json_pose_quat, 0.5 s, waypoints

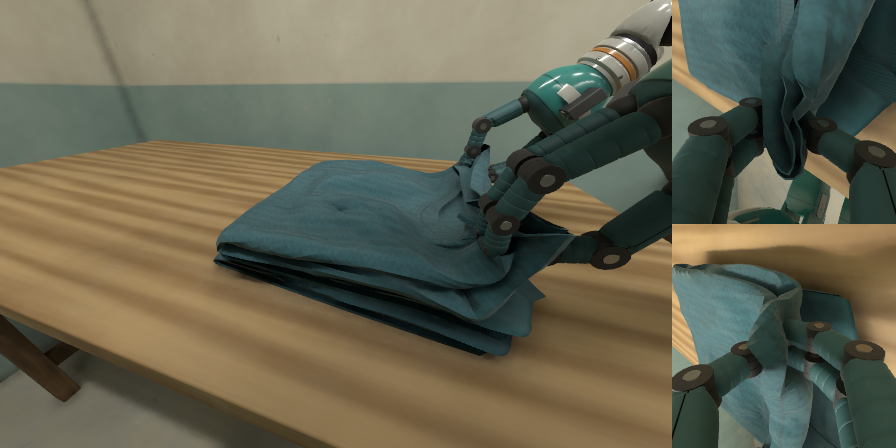R 517 -251 89, 24 60 -76, -25 -72 -65, 3, tips 0 -15 145, 12 6 146, -12 5 147. L 325 -149 93, 26 61 -74, -24 -70 -67, 2, tips 0 14 145, 12 -5 147, -12 -5 147. Base. Head -5 30. Camera 190 -8 189, 86 -8 -50, -9 -100 0
{"right": {"position": [0.517, -0.251, 0.089], "rotation": [0.339, -0.924, 0.160, -0.070], "gripper": 0.003, "thumb": [0.000, -0.015, 0.145], "index": [0.012, 0.006, 0.146], "middle": [-0.012, 0.005, 0.147]}, "left": {"position": [0.325, -0.149, 0.093], "rotation": [0.349, -0.919, 0.162, -0.083], "gripper": 0.002, "thumb": [0.000, 0.014, 0.145], "index": [0.012, -0.005, 0.147], "middle": [-0.012, -0.005, 0.147]}, "base": [0.000, 0.000, 0.000], "head": [-0.088, 0.522]}

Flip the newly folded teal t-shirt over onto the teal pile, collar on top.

{"right": {"position": [0.516, -0.253, 0.081], "rotation": [0.331, -0.927, 0.161, -0.067], "gripper": 0.000, "thumb": [0.000, 0.001, 0.138], "index": [0.012, -0.004, 0.141], "middle": [-0.012, -0.008, 0.141]}, "left": {"position": [0.324, -0.152, 0.084], "rotation": [0.338, -0.924, 0.159, -0.079], "gripper": 0.000, "thumb": [0.000, -0.001, 0.138], "index": [0.012, 0.008, 0.140], "middle": [-0.012, 0.007, 0.140]}}
